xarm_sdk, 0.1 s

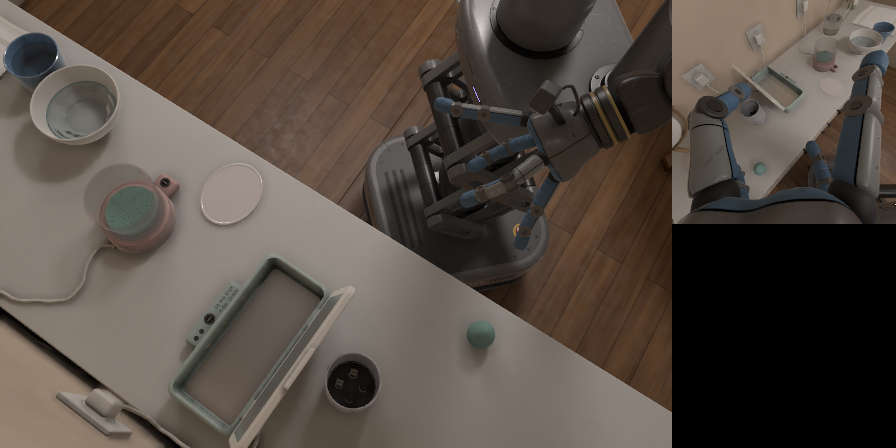R 244 309 348, 83 6 -56, -40 -63 -67, 89, tips 0 -53 124, 91 0 113, 0 49 125, -91 0 113. Camera 451 545 950, -7 -33 -94, -98 20 0
arm.set_servo_cartesian([243.5, 308.9, 347.6, -129.7, -29.6, -63.4])
arm.set_gripper_position(598)
arm.move_thumb(0.0, -53.3, 124.4)
arm.move_index(91.3, 0.0, 112.8)
arm.move_middle(0.0, 48.8, 124.9)
arm.move_ring(-91.3, 0.0, 112.8)

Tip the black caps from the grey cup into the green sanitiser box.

arm.set_servo_cartesian([248.0, 321.3, 331.3, -128.4, -22.6, -69.5])
arm.set_gripper_position(746)
arm.move_thumb(0.0, -62.1, 122.9)
arm.move_index(97.3, 0.0, 106.8)
arm.move_middle(0.0, 62.1, 123.3)
arm.move_ring(-97.3, 0.0, 106.8)
